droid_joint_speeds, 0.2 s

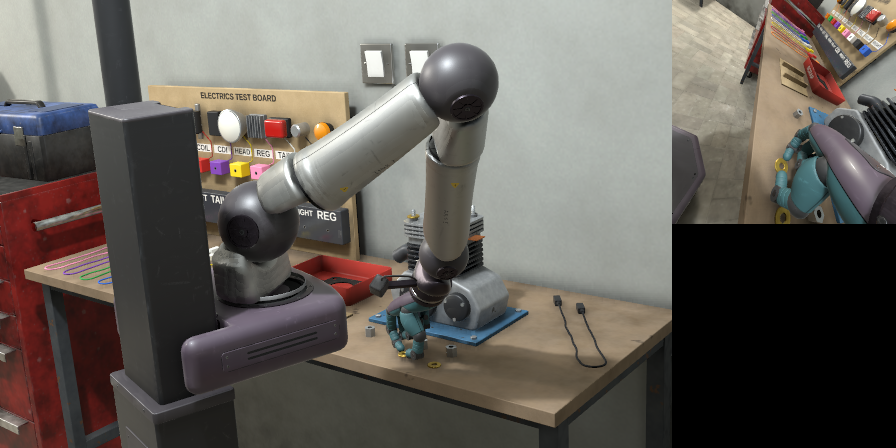R joints 52 58 43 128 4 13 -109, 343 55 804, 0 0 -100, 14 99 0, 8, tips 18 30 107, 18 61 108, 7 45 65, -10 41 59, -22 41 53. Torso joints 696. Base. Camera -523 -1169 1451, 50 82 -26, 84 -54 -7

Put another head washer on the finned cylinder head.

[0.17, -0.48, 0.30, 0.10, 0.21, 0.33, 0.12, 1.00, 0.000, 0.000, 0.000, 0.000, 0.000, 0.000, 0.000, 0.000, 0.000, 0.001, 0.007, -0.006, 0.000, 0.000, 0.000, -0.002, 0.000, 0.000, 0.00]
